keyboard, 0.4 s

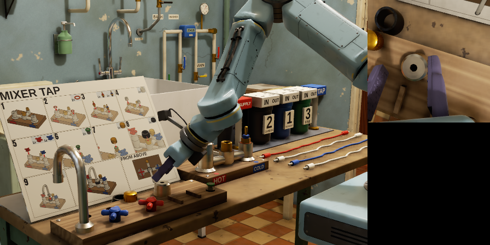R -37 345 1138, -61 76 22, 34 -1 94, 50. Base. Camera 399, 0 20 98, 100 0 0

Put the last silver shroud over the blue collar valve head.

> f13 s1
